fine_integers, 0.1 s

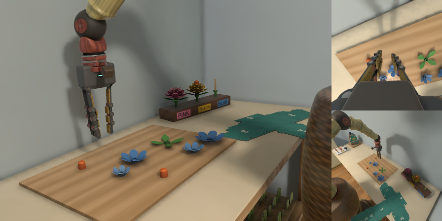R 674 253 92, 0 -1 -100, -16 -99 1, 30. Base. Camera -35 701 350, 69 -68 -26, -71 -70 -5
67350,25341,9219,31210,-2459,-47,3023,0,0,0

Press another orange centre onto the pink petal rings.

65952,30378,8037,31305,-2040,-46,3022,17,1,1
